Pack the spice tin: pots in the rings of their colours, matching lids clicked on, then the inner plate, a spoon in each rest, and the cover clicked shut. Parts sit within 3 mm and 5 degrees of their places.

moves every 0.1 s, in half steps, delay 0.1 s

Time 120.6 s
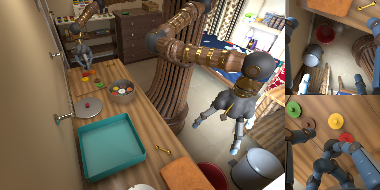C542 R390671525510598484448519583019t500436679i515500679m500474613r485500678e407578634 L583629344500600500400500501195t500610679i610500679m500390679r390500679e518574424

R587490435498488498500e482510446
R585490437500488498500e480510438
R585490437500488500500e481510434
R585490437500488500500e481508430
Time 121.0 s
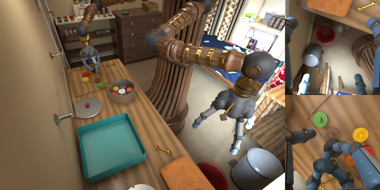C542 R409669510512598485441519579019t500436679i515500679m500474613r485500678e403579622 L583629344500600500400500501195t500610679i610500679m500390679r390500679e518574424

R585490437498488500500e484510422
R585490435498488498500e488516420
R585490437498488498500e491514415
R585490437500488500500e493514411
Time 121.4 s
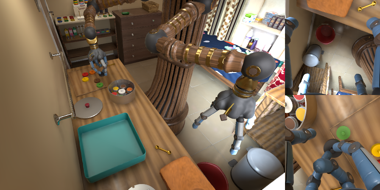C542 R425667498513598486435520573019t500436679i515500679m500474613r485500678e401581610 L583629344500600500400500501195t500610679i610500679m500390679r390500679e518574424

R585490437500488500500e496510407
R585492437498488500500e500508405
R583492436498488500500
R585492437498488500500
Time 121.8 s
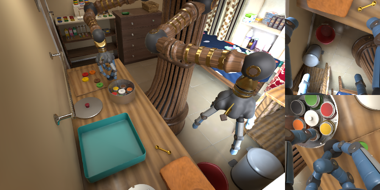C542 R446665481514598487428519566019t500436679i515500679m500474613r485500678e400583585 L584629344500600500400500501195t500610679i610500679m500390679r390500679e518574424

R585492437498488500500e514508401
R585494437498488500500e519504397
R583496438498488500500e524508402
R576502446498490500500e529512413
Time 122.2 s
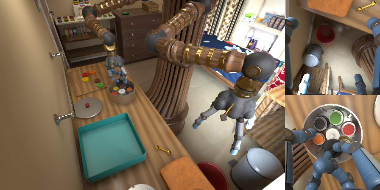C542 R465664467516598488422519559019t500436679i515500679m500474613r485500678e404585563 L584629344500600500400500501195t500610679i610500679m500390679r390500679e518574424

R563508452498492500500e528512429
R541516470498494498500
R522520486498496498500
R508512497498498500500
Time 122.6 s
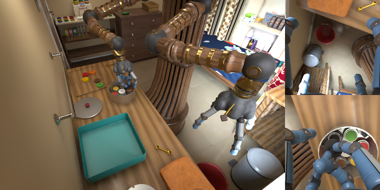C542 R477667457517598489419520555019t500436679i515500679m500474613r485500678e409587552 L584630344500600500400500501195t500610679i610500679m500390679r390500679e518574424

hold
hold
R500498504
hold
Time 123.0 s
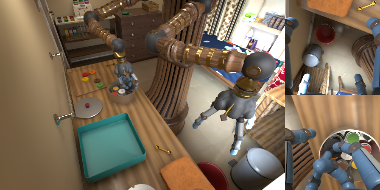C542 R477668457517598489418520554019t500436679i515500679m500474613r485500678e409588552 L584629344500600500400500501195t500610679i610500679m500390679r390500679e518574424

hold
R498500504
R497500506
hold
hold
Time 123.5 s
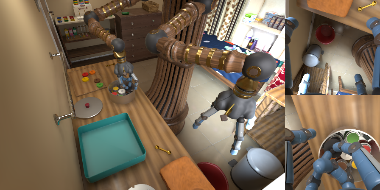C542 R477668457517598489418520554019t500436679i515500679m500474613r485500678e409588552 L584629344500600500400500501195t500610679i610500679m500390679r390500679e518574424

hold
R502514504500500504500
R501532506497500506500
R501548506495500506500e508522503
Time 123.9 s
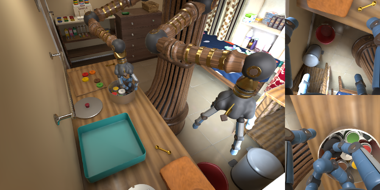C542 R477671458515598489418519554019t500436679i515500679m500474613r485500678e409588552 L584629344500600500400500501195t500610679i610500679m500390679r390500679e518574424

R500556504496500504500e510524503
R502550502e510524501
R500536504
R500524504
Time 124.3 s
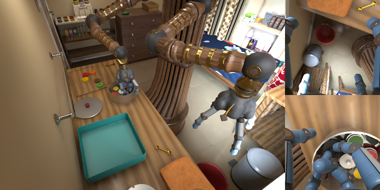C542 R477683458513598487418518554019t500436679i515500679m500474613r485500678e411594553 L584630344500600500400500501195t500610679i610500679m500390679r390500679e518574424

R502518504
R500516502
R500520504i501500500r499500502
R500518504i501501500r500501502
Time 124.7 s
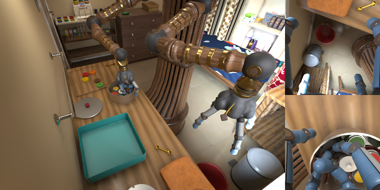C542 R477685458513598486418518554019t500436679i514499679m500474613r486499678e412596553 L584629344500600500400500501195t500610679i610500679m500390679r390500679e518574424

Ri501502501r502502502
R500508502i500503501
R500498500i498504501r499504503
R500498500i497505500r496504503
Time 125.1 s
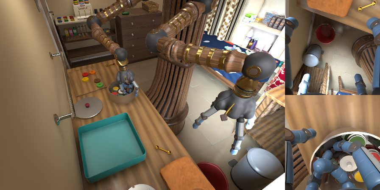C542 R477684458513598487418518554019t500436679i517500680m500474613r487500679e412596553 L584630344500600500400500501195t500610679i610500679m500390679r390500679e518574424

Ri497500499r497500500
Ri496497497r494499500
Ri496495497r492498501
Ri507497500r492499501
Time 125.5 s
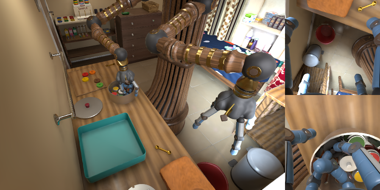C542 R477684458513598487418518554019t500436679i515500679m500474613r484500679e412596553 L584629344500600500400500501195t500610679i610500679m500390679r390500679e518574424

Ri508499500r492500500
Ri509502501r492502500
Ri504503501r491503500
Ri500502501r491504502
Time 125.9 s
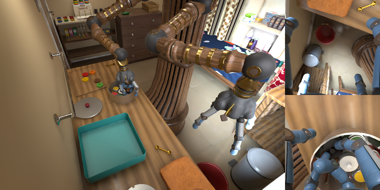C542 R477684458513598487418518554019t500436679i523500679m500474613r477501678e412596553 L584629344500600500400500501195t500610679i610500679m500390679r390500679e518574424

Ri498501501r494503503
Ri497501501r502501502
Ri496502501r508500500
Ri497501500r508498500
